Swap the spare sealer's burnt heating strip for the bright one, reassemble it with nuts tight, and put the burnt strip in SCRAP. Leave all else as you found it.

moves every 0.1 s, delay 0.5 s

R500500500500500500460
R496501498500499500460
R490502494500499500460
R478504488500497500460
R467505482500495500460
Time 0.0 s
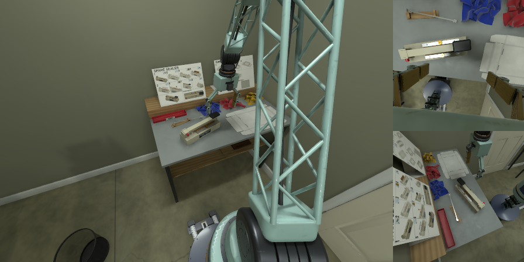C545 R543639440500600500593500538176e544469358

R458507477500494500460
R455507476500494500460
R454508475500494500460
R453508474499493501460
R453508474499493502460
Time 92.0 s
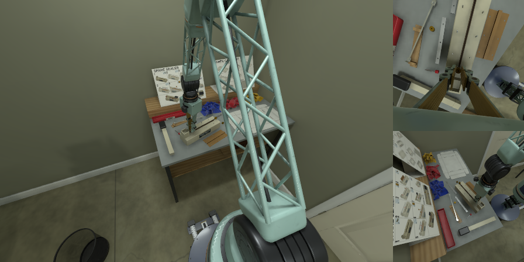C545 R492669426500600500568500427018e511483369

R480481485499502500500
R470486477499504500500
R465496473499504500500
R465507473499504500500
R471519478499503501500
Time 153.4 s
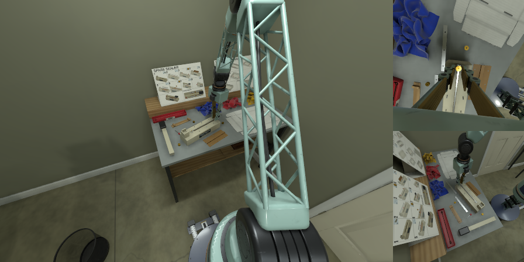C545 R537672461500600501561500420022e540496386

hold
R500500500
hold
hold
hold
R499500501500509500500
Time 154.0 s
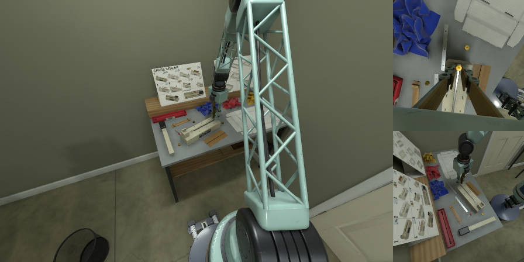C545 R537672461500600501561500421018e540496386

R499500501500518500500
R499500501500522500500
R499500501500521501500
R500500501500514501500
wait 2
R500500500501500499510
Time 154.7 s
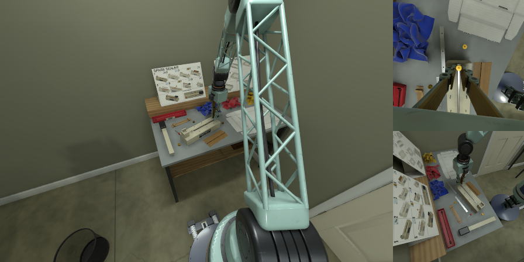C545 R537672461501600500543500410018e540496386

R500500500501500499507
hold
hold
hold
hold
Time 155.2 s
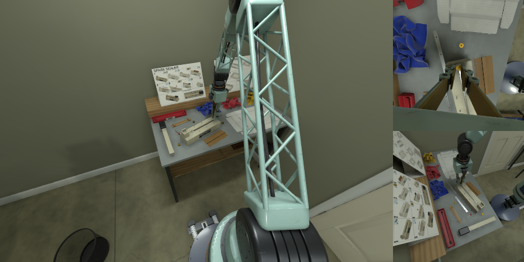C545 R537672461500600500532500405018e540496386

R500496500
R498492498500500500505
R492489493500499500500
R484488487500498500500
R474488480499496500500
R465489473499495500500
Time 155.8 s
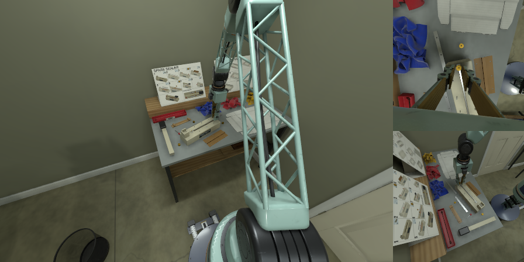C545 R537672461500600501532500405025e540495385

R460491470499495500500
R459491469499494500500
R460492468499494501500
R460492468499494501500
R460492468499494501500
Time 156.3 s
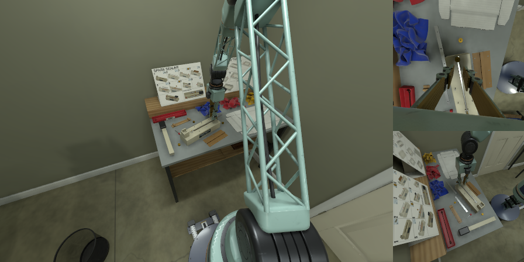C545 R528665454500600501536501407030e533488379

R459492468498494501500
R459494468498494501500
R459496468498494501500
R459498468498494501500
R460502469499494501500
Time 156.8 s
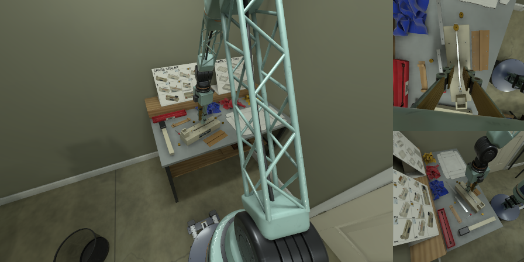C545 R506661437501600502546501411030e520480367

R462509471499495501500
R466516474498495501500
R475528482498496501500
R484538488
R492544494499499502500
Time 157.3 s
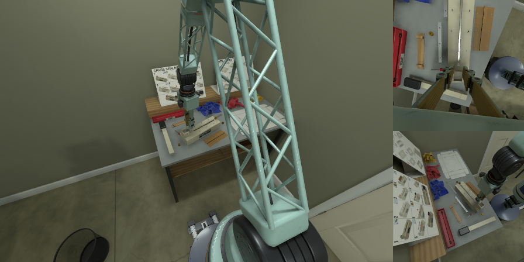C545 R485659420501600501555501417030e506475358

R496543496
R497534498
R498522499
R500509499
hold
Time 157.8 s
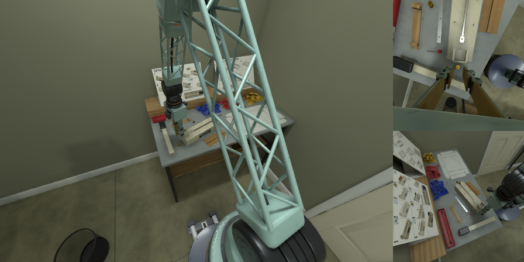C545 R471672409502600500561499421030e493484362

R500500500
hold
hold
hold
R500502500
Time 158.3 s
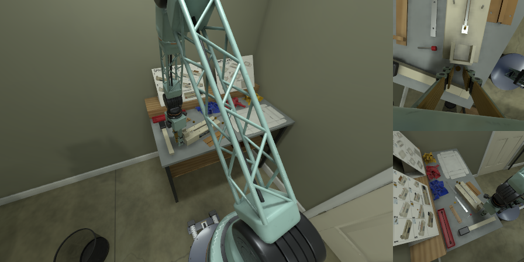C545 R470685408500600500561500421030e490491368

R500505500
R499508501
R499510501
R500509500
R500506500
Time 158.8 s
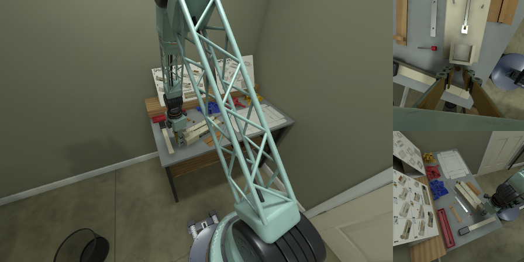C545 R470685408500600500561500421030e490491369

hold
R500501500
R500500500500500500480
hold
hold
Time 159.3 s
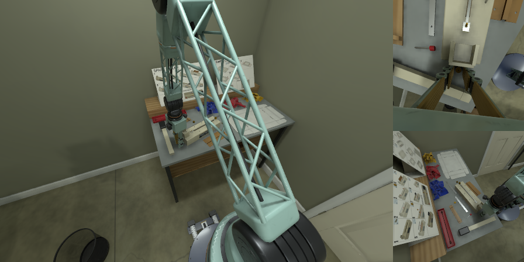C545 R470690409500600500561500421030e489495371

hold
hold
hold
hold
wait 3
R500497500500500500492
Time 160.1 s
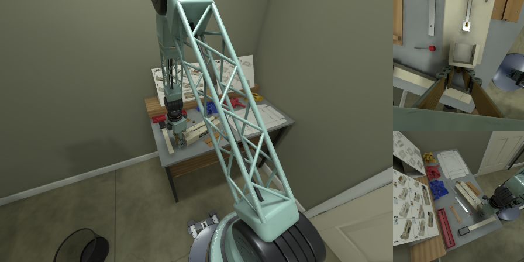C545 R470690409500600500561500421020e489495371

R500492500
R500483500
R500474500
R501464500
R502459501
R504455503
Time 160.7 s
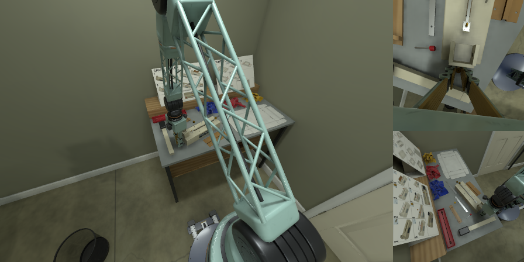C545 R470688409500600500561500421018e489494370

R508456506499501500500
R518464513499502500500
R527476521499503499500
R534490527499504499500
R537501529500504499500
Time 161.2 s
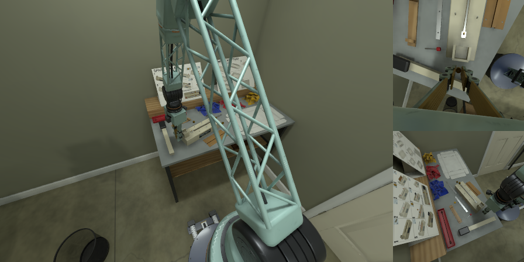C545 R470669409499600501561501421018e496480359

R534513526501504499500
R525522519501503499500
R515522512
R507517506
R502509501
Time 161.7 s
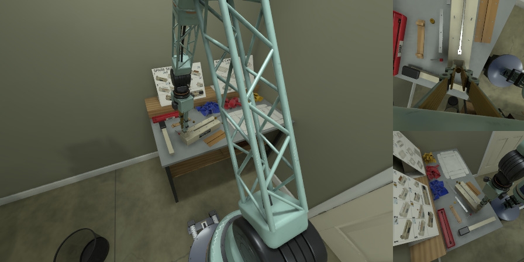C545 R485658420499600499557500418018e508476359

hold
hold
hold
hold
R500502501
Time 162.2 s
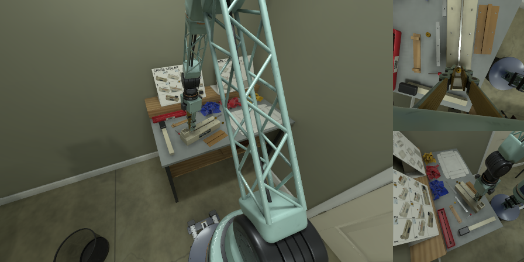C545 R492667426500600500554500416018e511482367

R500503501500501500500
R500504500
R500504500
R500504500
R500504500
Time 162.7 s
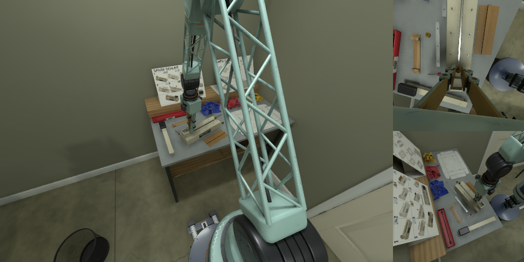C545 R492667426500600500555500416018e511482367

R500504499
R500505500
hold
hold
R500500500
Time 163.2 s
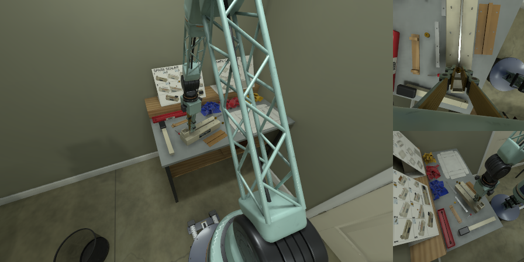C545 R492669426500600500554500416018e511483369

hold
hold
hold
hold
hold
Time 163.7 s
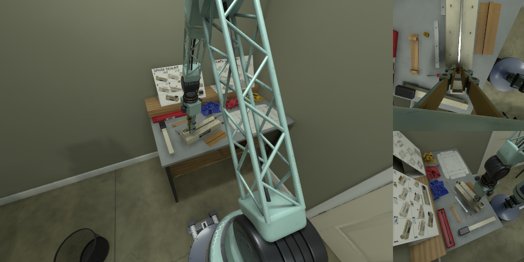C545 R492671426500600500554500416018e510484369

R500500500500500500510
R500500500500500500504
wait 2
R497501497
R492502492
R496503494
R513502506
R522501514
R513501512498500500500
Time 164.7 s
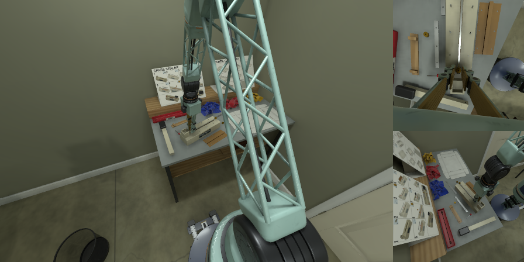C545 R492671425500600500554500416022e510484369

R495500503
R479500491
R477500485
R488500488
R505500497
